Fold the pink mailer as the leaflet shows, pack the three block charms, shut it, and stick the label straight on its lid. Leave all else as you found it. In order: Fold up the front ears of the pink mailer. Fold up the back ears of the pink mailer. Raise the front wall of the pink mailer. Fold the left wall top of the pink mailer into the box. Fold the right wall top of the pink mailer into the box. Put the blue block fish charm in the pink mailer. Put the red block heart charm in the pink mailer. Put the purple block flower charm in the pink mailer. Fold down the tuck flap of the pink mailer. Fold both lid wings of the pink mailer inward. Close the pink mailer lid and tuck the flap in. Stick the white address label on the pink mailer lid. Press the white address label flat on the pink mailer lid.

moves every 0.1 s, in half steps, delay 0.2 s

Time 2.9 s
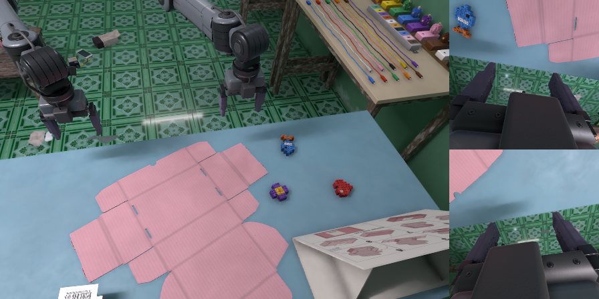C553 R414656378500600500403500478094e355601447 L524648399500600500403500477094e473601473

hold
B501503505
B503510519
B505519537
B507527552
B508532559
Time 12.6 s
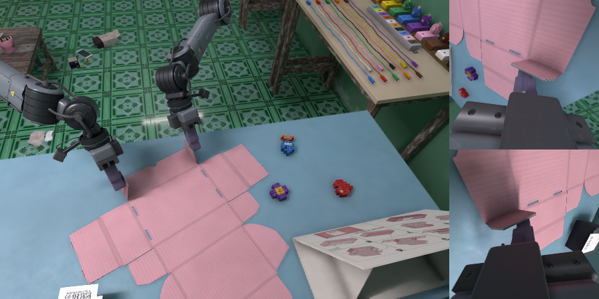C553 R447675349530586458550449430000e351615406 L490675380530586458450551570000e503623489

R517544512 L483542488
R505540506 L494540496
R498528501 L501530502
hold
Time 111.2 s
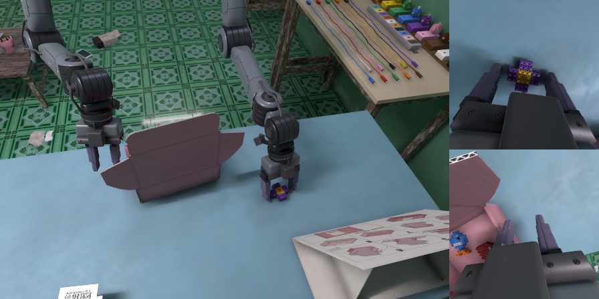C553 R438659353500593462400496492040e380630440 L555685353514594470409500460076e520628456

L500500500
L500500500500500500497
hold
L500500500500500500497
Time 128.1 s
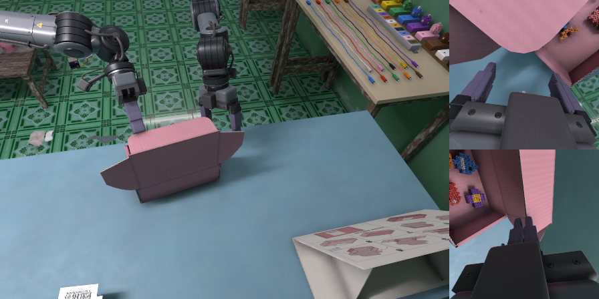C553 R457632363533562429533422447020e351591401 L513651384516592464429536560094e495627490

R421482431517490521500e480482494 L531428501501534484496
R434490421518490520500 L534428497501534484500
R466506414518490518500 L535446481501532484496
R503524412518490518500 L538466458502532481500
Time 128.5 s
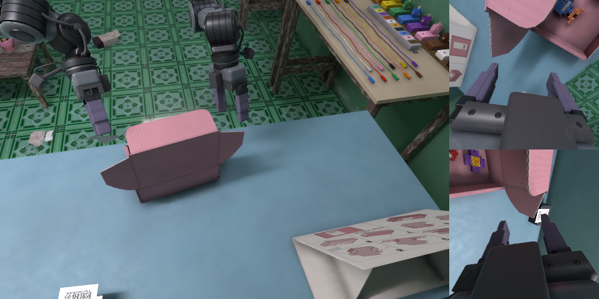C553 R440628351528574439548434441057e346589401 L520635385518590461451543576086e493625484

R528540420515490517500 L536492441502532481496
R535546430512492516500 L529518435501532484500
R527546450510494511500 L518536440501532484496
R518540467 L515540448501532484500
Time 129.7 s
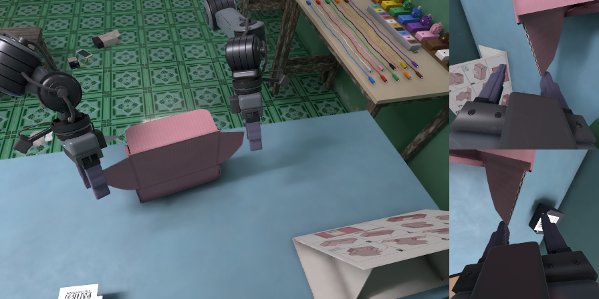C553 R444641327520587454563453438057e365584395 L531641363520587454500547588062e508614473

R503500501e509536518
Re514546524
Re517548527 L500500500
Re518548529
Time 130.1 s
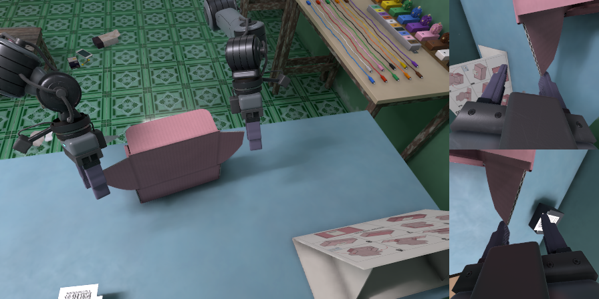C553 R445641327520587455563453438057e367590398 L531641363520587454500547588057e508614473

Re519544531
Re522542532
Re522542532
Re521540534
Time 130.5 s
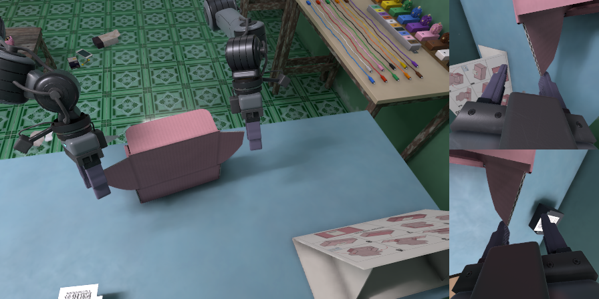C553 R444641327520587455563453438057e372600405 L531641363520587454500547588057e508614473

Re521536534
Re526540541
R499500498
hold
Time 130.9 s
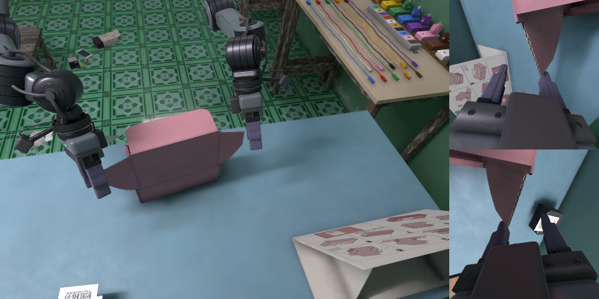C553 R444640326520587454563453438057e376606410 L531641363520587454500547588057e508615473

hold
hold
hold
R515502508498500501500 L489500496
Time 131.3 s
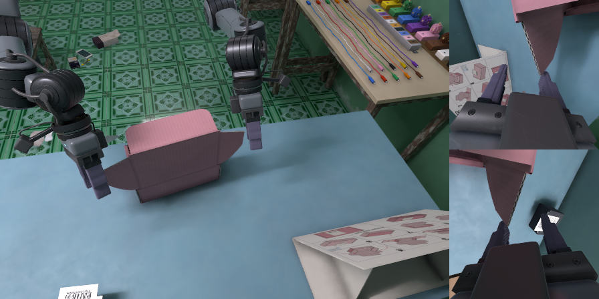C553 R444641326519587454563453438057e377608412 L531641363520587454500547588057e508615473

R526502512 L480500490498500501500
R520502519 L478502500
R509502529 L476504516
R508504545 L464506526
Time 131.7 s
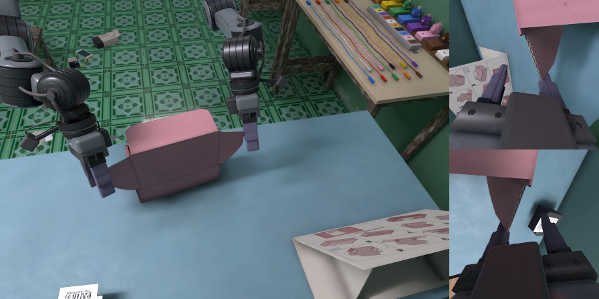C553 R447641328518587453563453438057e377608413 L529641362520586454500547588057e508615473

R511504552 L456506530
R511506552 L456506532
R510504549 L459502531499500503500
R518500547 L457500521
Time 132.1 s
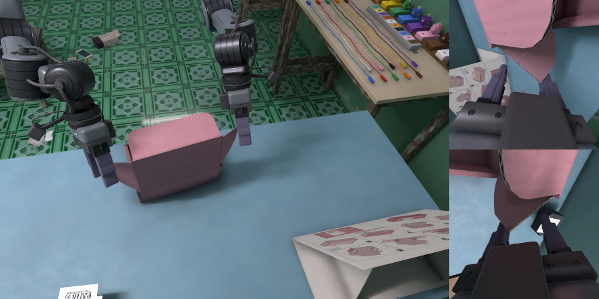C553 R447641336519587453564453439057e377614419 L523641368520586454501547588057e504620479

R523498540499504498500 L458498513500498500500
R517498527499516498500 L470498507500484500500
R508500516500528500500 L484498503501470502500
R509500514502534499500 L486498504501464502500
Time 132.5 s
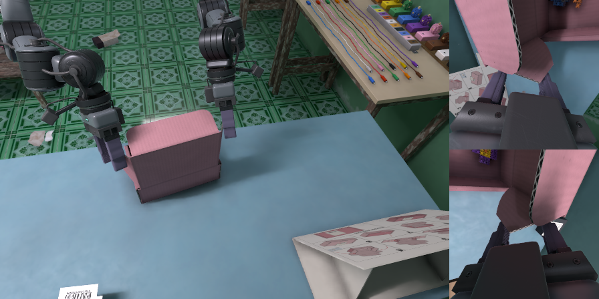C553 R450641345518586453561453437056e378617423 L514641372521586454498547588056e503622482

R510498513502536499500 L486498502500464500500
R510498513500536500500 L486498502500464500500
R506500508497532499500 L492498502497468499500
R489500496491510500500 L509498505493492494500
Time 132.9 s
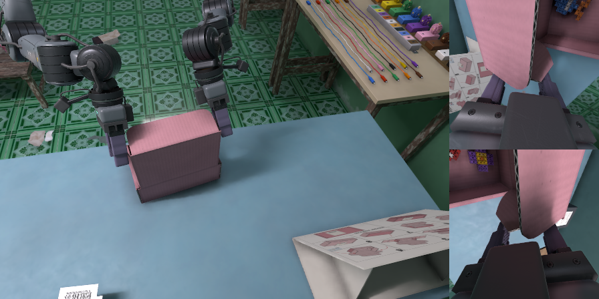C553 R451641348505587450542453423057e381616422 L512641373532587462475547585056e508619479

R474498483483484501496 L530500508490516487496
R466496476480474501500 L540498505486526485500
R471490467480472501500 L542490495486528485500
R491480462480472501500 L533480480486528485500
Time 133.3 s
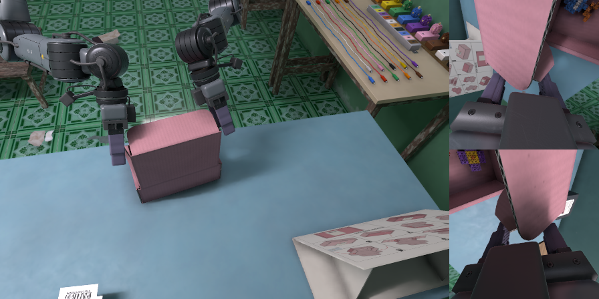C553 R448641346504582442541446427057e370614418 L515641374538582457477554581057e516618484

R508472461480474501496 L520472468487526486500
R515472466479474501500 L514472464486526485496
R515476471479472501496 L509476467484526485500e539478508
R514480478480472501500 L508480474484528485496
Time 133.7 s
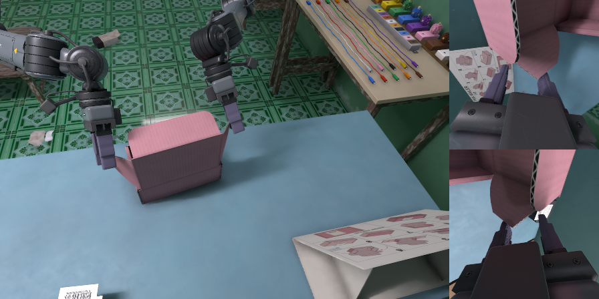C553 R447637340515573434553437443049e359607411 L521637371536574443497562578053e523615487

R511484481482474500496 L504484480487526486500
R506492488489484501500 L506490488494516492496
R503496496496496500496
L500502500500500500495
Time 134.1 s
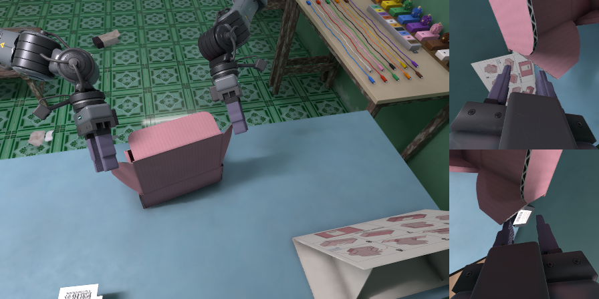C553 R450632334530562427564431467041e349595404 L523632364531562428522569569041e533609489

R500500500500500500500
L500500500
R501500497
R511500481500494500500 L506498493498494501500
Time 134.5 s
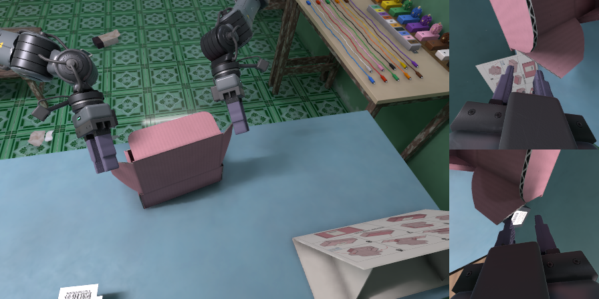C553 R450632334530561427564430468037e349595404 L523632364530562427522569568036e533609489

R523500469502490499500 L507498488497490499500
R541500487 L481498478
R553500514500498500500 L453500476500498500500
R542502529 L454502487
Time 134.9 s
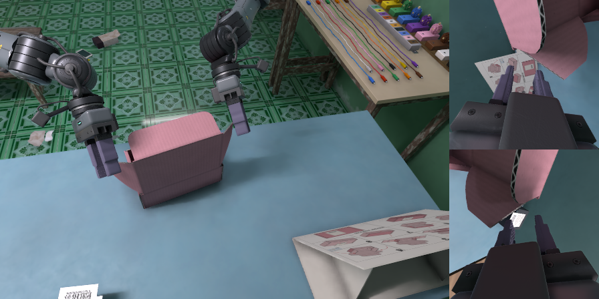C553 R454632330533562429565430470037e354595402 L524632362534561428520570569036e532608486

R525502526 L465502497
R518506518 L475506499
R516512515 L477510498
R511520515 L483516501
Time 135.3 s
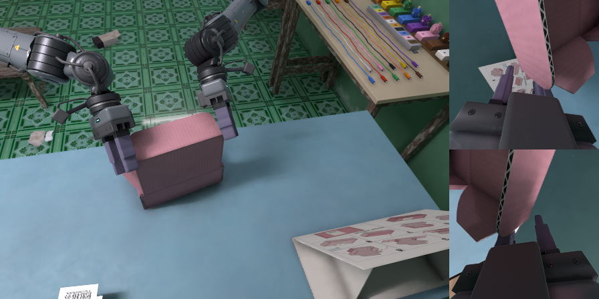C553 R461632334533562429566431471037e359596402 L515632359534561429519570569036e530607482

R501522520 L486520513
R488518539 L479520534
R479516559 L468518555
R474520570494498496500 L462520565495500498500
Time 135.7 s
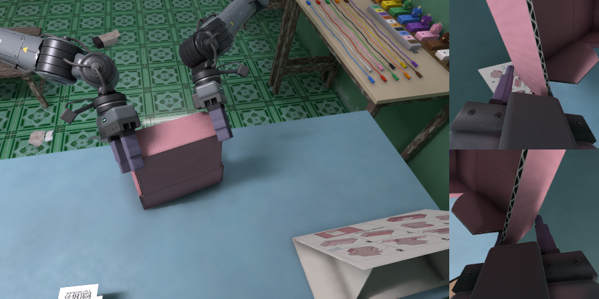C553 R462635336533562428566431471037e358596402 L513634360534561429519570569036e530607482

R474526572488498494500 L460524565487502495500
R476534571488500493500 L462534565485502496500e543456502
R479540568487498491500 L467542560485502496500e517474490
R479544559487498491500 L469544552487502495500e497492479
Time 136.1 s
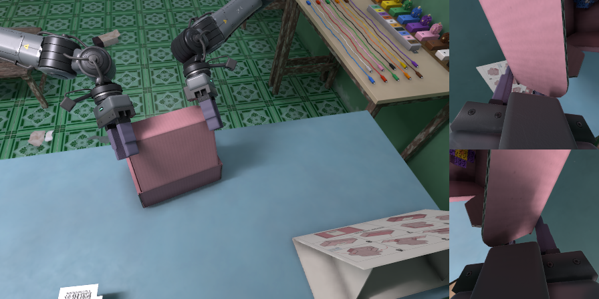C553 R455639351534556425564428475037e347593403 L506639375536555425522573565036e541600487

R482544551489498492500 L472544544488500497500e486500476
R486538540 L479538534493500499500
R490532529 L483530526
R494524520 L488522517
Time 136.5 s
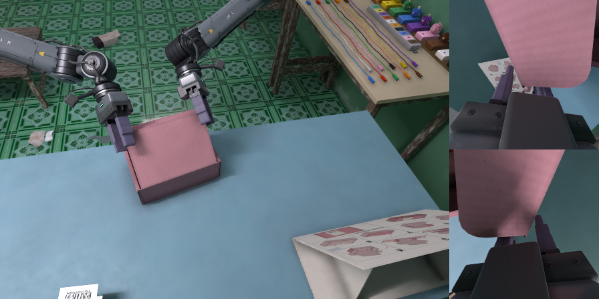C553 R450648362537547420561423483037e350588399 L501649385538547421525578558036e539599483

R500514513501500497523 L491514509498500501524
R505496502 L496496497
R509478491 L503478488501502502500
R515458475505500502500 L509458473504502505500
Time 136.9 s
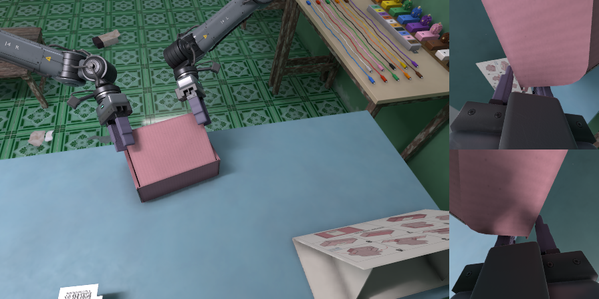C553 R449652365538547420560422483037e351589399 L499652388538546420525578557036e538600482

R516446464511500504500 L516444464507500506500
R486448451509496500500 L535438477507498506500
R455460448509490496500 L547440497505496506500
R444486462509490496500 L548446508504494509500e518512562
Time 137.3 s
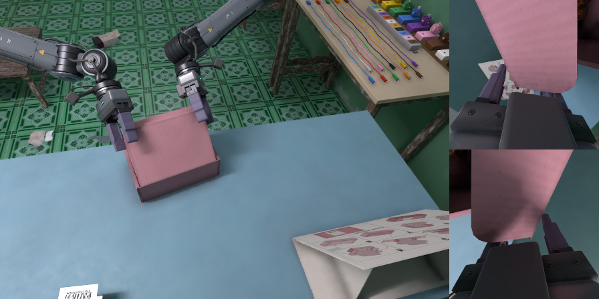C553 R452643359537551422561424480060e343589401 L502642382537550422523577560060e542599488

R450506475507490497500 L543450506506494513500e502526559
R459518480506490495496 L537452504507492514500e478542548
R467548496506490495500 L503456496508488516500e446560512
R477580517509490496500 L457462489509488520500e416566471
